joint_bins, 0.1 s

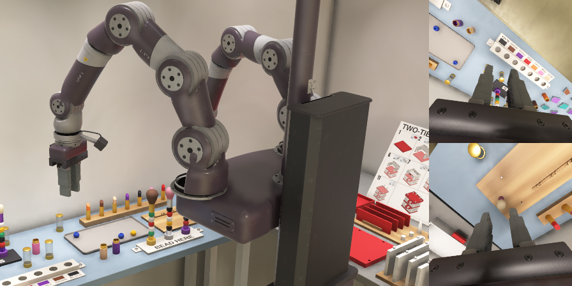R joints 4 31 41 85 0 23 34, 438 -214 119, -1 0 -100, 61 79 -1, 31. L joints 20 19 23 106 0 33 -1, 395 310 242, -1 0 -100, -34 94 0, 26. Torso joints 806. Base. Camera -882 1168 902, 64 -69 -33, -72 -69 5

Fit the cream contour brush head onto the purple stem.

129 133 129 125 129 125 122 83 128 128 128 128 128 128 128 72 128 128 128 128
